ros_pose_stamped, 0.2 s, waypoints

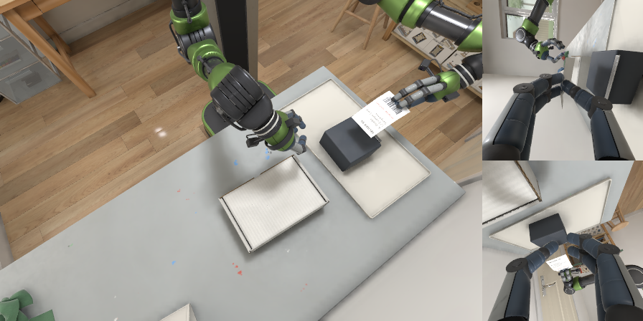R 493 -168 952, 3 65 -76, -94 27 20, 12, tips 0 -15 146, 12 14 146, -12 14 147. L 581 83 960, -27 -96 -7, 2 7 -100, 0, tips 0 6 145, 12 -6 146, -12 -7 146. Base. Camera 667 -433 1497, -34 18 -92, 58 81 -6
right_pose: {position: {x: 0.4933, y: -0.1678, z: 0.9518}, orientation: {x: -0.538, y: 0.769, z: 0.276, w: 0.210}}
right_gripper: {position: 0.0122}
right_thumb: {thumb_x: 0.0000, thumb_y: -0.0150, thumb_z: 0.1458}
right_index: {index_x: 0.0115, index_y: 0.0144, index_z: 0.1465}
right_middle: {middle_x: -0.0115, middle_y: 0.0142, middle_z: 0.1466}
left_pose: {position: {x: 0.5814, y: 0.0834, z: 0.9605}, orientation: {x: -0.100, y: -0.726, z: 0.674, w: 0.094}}
left_gripper: {position: 0.0000}
left_thumb: {thumb_x: 0.0000, thumb_y: 0.0057, thumb_z: 0.1448}
left_index: {index_x: 0.0115, index_y: -0.0064, index_z: 0.1464}
left_middle: {middle_x: -0.0115, middle_y: -0.0067, middle_z: 0.1462}
base: {forward: 0.0000, left: 0.0000, turn_left: 0.000}

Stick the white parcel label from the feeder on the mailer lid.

right_pose: {position: {x: 0.4933, y: -0.1676, z: 0.9519}, orientation: {x: -0.537, y: 0.769, z: 0.276, w: 0.210}}
right_gripper: {position: 0.0126}
right_thumb: {thumb_x: 0.0000, thumb_y: -0.0152, thumb_z: 0.1459}
right_index: {index_x: 0.0115, index_y: 0.0147, index_z: 0.1465}
right_middle: {middle_x: -0.0115, middle_y: 0.0145, middle_z: 0.1466}
left_pose: {position: {x: 0.5814, y: 0.0834, z: 0.9608}, orientation: {x: -0.100, y: -0.725, z: 0.675, w: 0.095}}
left_gripper: {position: 0.0003}
left_thumb: {thumb_x: 0.0000, thumb_y: -0.0065, thumb_z: 0.1378}
left_index: {index_x: 0.0115, index_y: 0.0051, index_z: 0.1414}
left_middle: {middle_x: -0.0115, middle_y: 0.0041, middle_z: 0.1413}
